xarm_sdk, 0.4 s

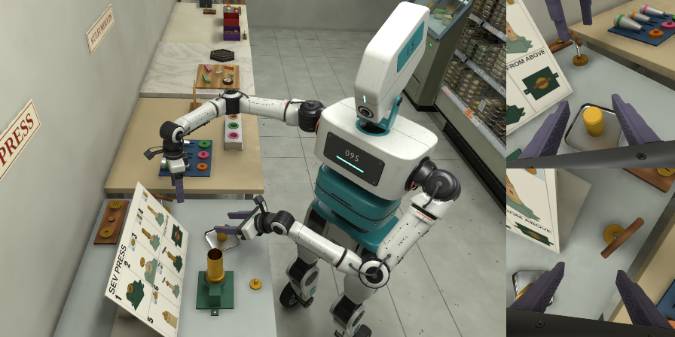R 480 -467 153, 0 1 -100, -38 -93 -1, 85. L 416 -272 102, 22 -82 -53, -97 -25 -1, 70. Base. Camera 999 428 1103, -55 -54 -63, -73 68 5
right.set_servo_cartesian([479.7, -466.8, 152.6, -179.5, -0.1, -22.1])
right.set_gripper_position(564)
left.set_servo_cartesian([416.0, -271.9, 101.5, -179.2, -58.3, -75.9])
left.set_gripper_position(462)
base.move(0.0, 0.0, 0.0)

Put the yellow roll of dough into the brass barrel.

right.set_servo_cartesian([503.9, -527.6, 129.8, -180.0, -0.2, -25.6])
left.set_servo_cartesian([416.1, -271.9, 101.5, -179.2, -58.3, -75.9])
base.move(-0.1, 0.0, 0.0)
